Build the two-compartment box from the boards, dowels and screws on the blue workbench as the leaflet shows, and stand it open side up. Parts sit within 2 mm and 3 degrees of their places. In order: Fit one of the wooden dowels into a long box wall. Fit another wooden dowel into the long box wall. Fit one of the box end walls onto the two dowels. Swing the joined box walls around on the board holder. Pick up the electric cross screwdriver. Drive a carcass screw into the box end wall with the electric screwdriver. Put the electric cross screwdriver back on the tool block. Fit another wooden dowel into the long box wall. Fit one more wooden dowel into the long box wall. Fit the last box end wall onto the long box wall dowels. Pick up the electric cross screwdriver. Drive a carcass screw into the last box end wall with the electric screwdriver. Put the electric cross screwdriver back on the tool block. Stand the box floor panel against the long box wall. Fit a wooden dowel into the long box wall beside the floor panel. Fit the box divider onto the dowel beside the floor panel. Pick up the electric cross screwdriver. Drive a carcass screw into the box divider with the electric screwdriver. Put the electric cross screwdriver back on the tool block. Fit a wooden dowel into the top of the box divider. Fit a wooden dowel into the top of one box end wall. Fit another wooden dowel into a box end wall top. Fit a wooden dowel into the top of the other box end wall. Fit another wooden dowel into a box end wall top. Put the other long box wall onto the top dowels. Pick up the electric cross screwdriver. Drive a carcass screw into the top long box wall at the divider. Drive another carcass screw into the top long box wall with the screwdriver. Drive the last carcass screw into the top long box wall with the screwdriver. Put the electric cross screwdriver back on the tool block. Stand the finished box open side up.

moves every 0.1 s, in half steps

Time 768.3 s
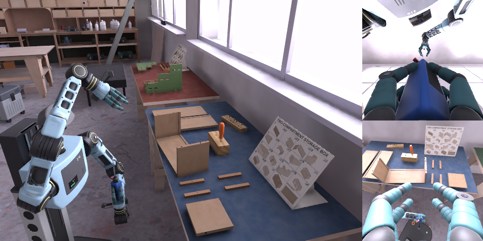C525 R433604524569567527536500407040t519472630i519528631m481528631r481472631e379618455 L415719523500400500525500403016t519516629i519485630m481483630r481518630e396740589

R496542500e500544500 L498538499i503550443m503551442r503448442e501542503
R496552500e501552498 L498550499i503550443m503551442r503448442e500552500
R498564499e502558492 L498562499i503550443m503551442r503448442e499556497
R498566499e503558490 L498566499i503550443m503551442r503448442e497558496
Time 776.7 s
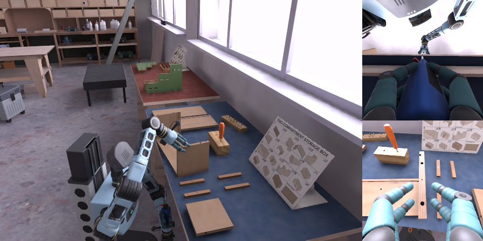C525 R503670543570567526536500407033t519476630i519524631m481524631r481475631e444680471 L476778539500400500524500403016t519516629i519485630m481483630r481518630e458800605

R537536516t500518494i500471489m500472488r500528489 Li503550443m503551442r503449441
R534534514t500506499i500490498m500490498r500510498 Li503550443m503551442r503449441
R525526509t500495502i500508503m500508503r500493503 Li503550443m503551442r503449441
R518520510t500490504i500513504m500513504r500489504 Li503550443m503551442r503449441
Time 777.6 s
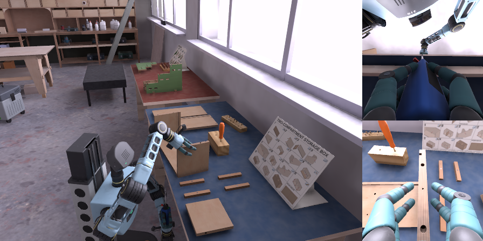C525 R510677546570566527536500407032t519476632i519524631m481524631r481476631e448682472 L476778539500400500524500403016t519516629i519485630m481483630r481518630e458800605

Li503550443m503551442r503449441
Rt500506500i500494500m500494500r500506500 Li503550443m503551442r503449441
Rt500506500i500494500m500494500r500506500 Li503550443m503551442r503449441
Rt500506500i500494500m500494500r500506500 Li503550443m503551442r503449441
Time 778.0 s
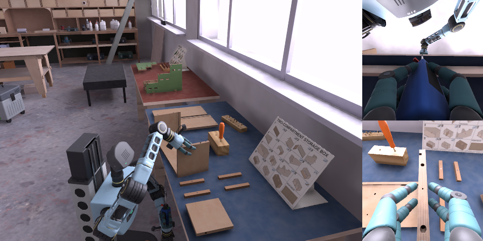C525 R510677546570566527536500407018t519483632i519518631m481518631r481483631e448682472 L476778539500400500524500403016t519516629i519485630m481483630r481518630e458800605

Rt500507500i500494500m500494500r500506500 Li503550443m503551442r503449441
Ri500494500m500494500r500506500 Li503550443m503551442r503449441
R498500499t500510495i500486494m500486494r500513494 Li503550443m503551442r503449441
Rt499527483i500462473m500462473r500537474 Li503550443m503551442r503449441
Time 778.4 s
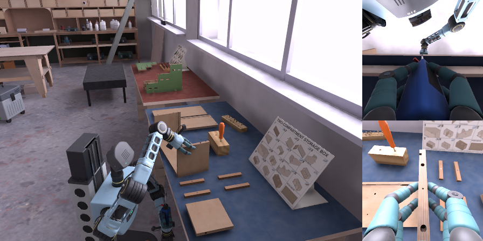C525 R510677546570566527536500407011t519487632i519514632m481514632r481487632e448682472 L476778539500400500524500403016t519516629i519485630m481483630r481518630e458800605

Rt499539468i500449447m500449447r500550448 Li503550443m503551442r503449441
Rt500541464i500449439m500449439r500550440 Li503550443m503551442r503449441
Rr500550440 Li503550443m503551442r503449441
Rt500540465 Li503550443m503551442r503449441
R496498498502500501500 Li503550443m503551442r503449441
Li503550443m503551442r503449441
Li503550443m503551442r503449441
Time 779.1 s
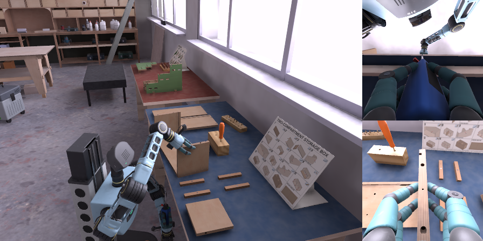C525 R510677546569567527536500407007t519489630i519512631m481512631r481489631e448682472 L476778539500400500524500403016t519516629i519485630m481483630r481518630e458800605

Li503550443m503551442r503449441
R490498497501502498500 Li503550443m503551442r503449441
R476498494501506498500 Li503550443m503551442r503449441
R464498492501508498500 Li503550443m503551442r503449441
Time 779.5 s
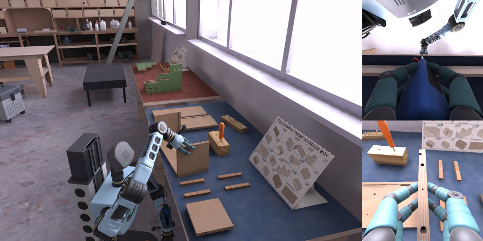C525 R509677546570567526535500406007t519489630i519512631m481512631r481489631e448682472 L476778539500400500524500403016t519516629i519485630m481483630r481518630e458800605

R456498489500510500500 Li503550443m503551442r503449441
R453498490500510500500 Li503550443m503551442r503449441
R453498490502512501500 Li503550443m503551442r503449441
R452498492502512501500 Li503550443m503551442r503449441
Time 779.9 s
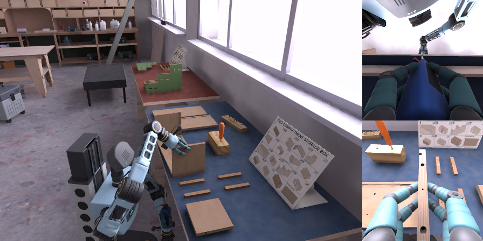C525 R504677544571567522530500405007t519489630i519512631m481512631r481489631e445680470 L476778538500400500524500403016t519516629i519485630m481483630r481518630e458800605

R452498492501512498500 Li503550443m503551442r503449441
R452498492501510498500 Li503550443m503551442r503449441
R452498492501510498500t500540467 Li503550443m503551442r503449441
R453498495502510501500 Li503550443m503551442r503449441
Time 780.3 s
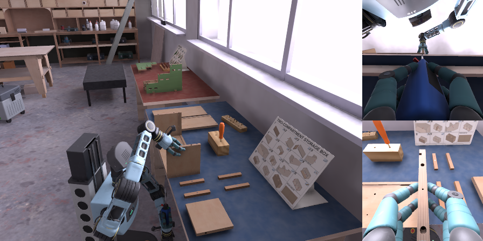C525 R496677542573566517523500403007t519489630i519512631m481512631r481489631e442679469 L476778538500400500524500403016t519516629i519485630m481483630r481518630e458800605

R453498495500512500500 Li503550443m503551442r503449441
R453498495500512500500 Li503550443m503551442r503449441
R451498494500510500500 Li503550443m503551442r503449441
R450498496501510498500 Li503550443m503551442r503449441
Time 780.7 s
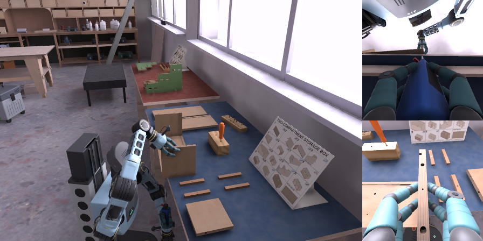C525 R490677541573567512516500401007t519489630i519512631m481512631r481489631e438677469 L476778538500400500524500403016t519516629i519485630m481483630r481518630e458800605

R451498494501510498500 Li503550443m503551442r503449441
R452498497501510498500 Li503550443m503551442r503449441
R452498497500510500500 Li503550443m503551442r503449441
R452498497500510500500 Li503550443m503551442r503449441
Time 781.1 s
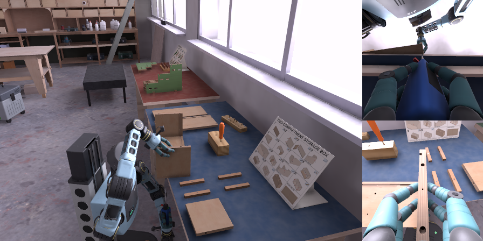C525 R483677540574567507510500400007t519489630i519512631m481512631r481489631e435676469 L476778538500400500524500403016t519516629i519485630m481483630r481518630e458800605

R452498497500510500500 Li503550443m503551442r503449441
R456498497500508500500 Li503550443m503551442r503449441
R465498497500508500500 Li503550443m503551442r503449441
R476498498 Li503550443m503551442r503449440
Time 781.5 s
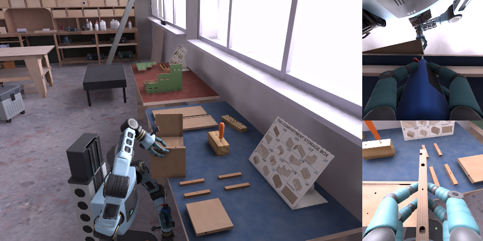C525 R476677540574567503504500400007t519489630i519512631m481512631r481489631e432674470 L476778538500400500524500403016t519516629i519485630m481483630r481518630e458800605

Li503550443m503551442r503449440
Li503550443m503551442r503449441
Li503550443m503551442r503449441
Li503550443m503551442r503449441
Li503550443m503551442r503449441
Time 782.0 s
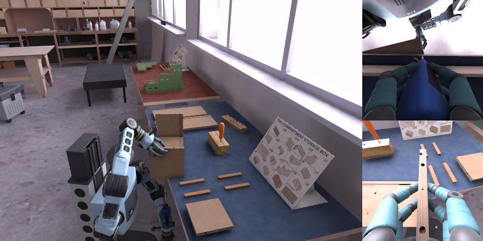C525 R475677539574567502502500400007t519489630i519512631m481512631r481489631e431674470 L476778539500400500524500403016t519516629i519485630m481483630r481518630e458800605

Li503550443m503551442r503449441
Li503550443m503551442r503449441
Li503550443m503551442r503449441
Li503550443m503551442r503449441
Li503550443m503551442r503449441
Li503550443m503551442r503449441
L498494499i503550443m503551442r503449441
Rt500540468i500450439r500550439 L499476502i503550443m503551442r503449441
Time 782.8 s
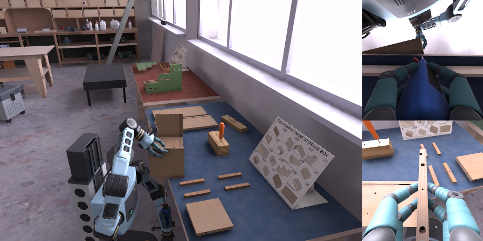C525 R475677539574567502502500400007t519489630i519512631m481512631r481489631e431674470 L476778538500400500524500403016t519516629i519485630m481483630r481518630e458800605

L499458502502500501500i503550443m503551442r503449441
L500442504i503550443m503551442r503449441
L500438504i503550443m503551442r503449441
L500444504503500499500i503550443m503551442r503449441
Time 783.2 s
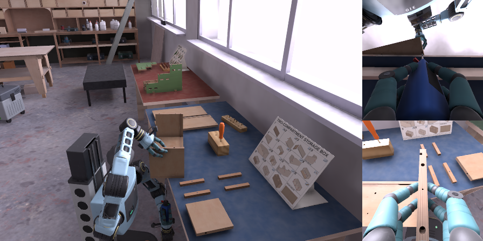C525 R475677539574567502502500400007t519489630i519512631m481512631r481489631e431674470 L476772539500400500524500403016t519516629i519485630m481483630r481518630e458799609

L501456503i503550443m503551442r503449441
L499472502i503550443m503551442r503449441
Li503550443m503551442r503449441
Li503550443m503551442r503449441
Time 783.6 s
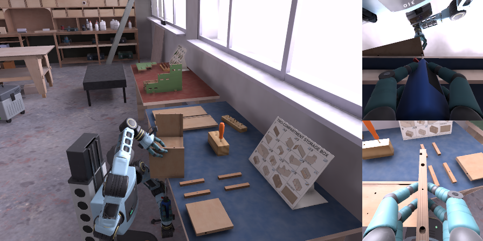C525 R475677539574567502502500400007t519489630i519512631m481512631r481489631e431674470 L476765539500400499524501403016t519516629i519485630m481483630r481518630e459798611

Li503550443m503551442r503449441
Li503550443m503551442r503449441
Li503550443m503551442r503449441
Li503550443m503551442r503449441
Li503550443m503551442r503449440
Li503550443m503551442r503449440
Rt499539469m500450439 Li503550443m503551442r503449441
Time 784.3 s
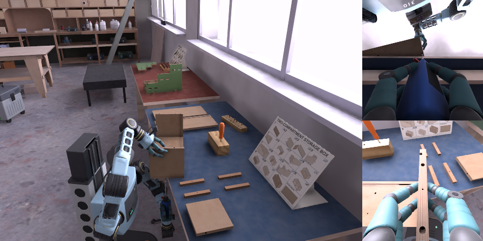C525 R475677539574567502502500400007t519489630i519512631m481512631r481489631e431674470 L476765539500400499524501403016t519516629i519485630m481483630r481518630e459798611

Li503550443m503551442r503449441
Li503550443m503551442r503449441
Li503550443m503551442r503449441
Li503550443m503551442r503449441
Li503550443m503551442r503449441
L500498500i503550443m503551442r503449441
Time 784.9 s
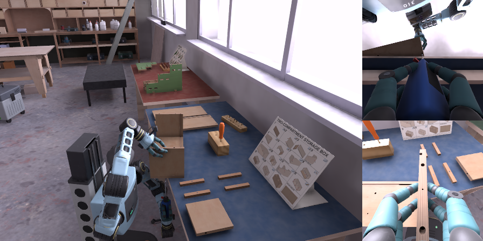C525 R475677539574567502502500400007t518489630i519512631m481512631r481489631e431674470 L476765539500400499524501403016t519516629i519485630m481483630r481518630e459798611

Li503550443m503551442r503449441
Li503550443m503551442r503449440
Li503550443m503551442r503449440
Li503550443m503551442r503449441
Li503550443m503551442r503449441
Li503550443m503551442r503449441
L498494499i503550443m503551442r503449440
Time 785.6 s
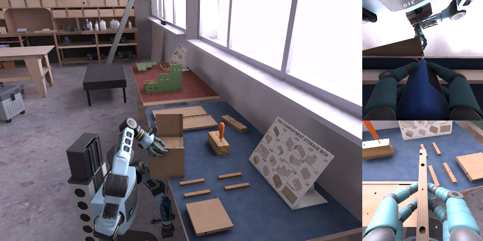C525 R475677539574567502502500400007t518489630i519512631m481512631r481489631e431674470 L476765539500400499524501403016t519516629i519485630m481483630r481518630e459798611

L497486501i503550443m503551442r503449440
L496480503i503550443m503551442r503449441
L496476503i503550443m503551442r503449441
L496478503i503550443m503551442r503449441
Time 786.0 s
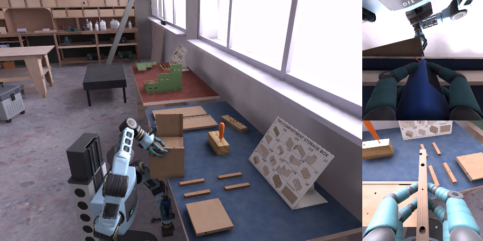C525 R475677539574567502502500400007t518489630i519512631m481512631r481489631e431674470 L476763540500400499524501403016t519516629i519485630m481483630r481518630e459797612

L497480501i503550443m503551442r503449440
Rt501539470i500450438r500550438 L497484501i503550443m503551442r503449440
L498484499i503550443m503551442r503449440
L498486499i503550443m503551442r503449441
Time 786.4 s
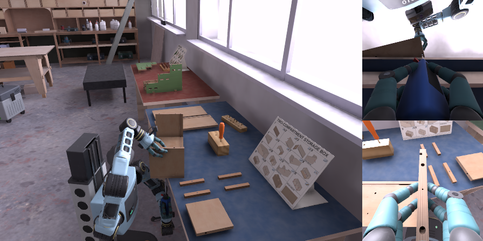C525 R475677539574567502502500400007t519489630i519512631m481512631r481489631e431674470 L476761540500400498524501403016t519516629i519485630m481483630r481518630e459797613

L498488499i503550443m503551442r503449441
Li503550443m503551442r503449441
Li503550443m503551442r503449440
Li503550443m503551442r503449440
Li503550443m503551442r503449440
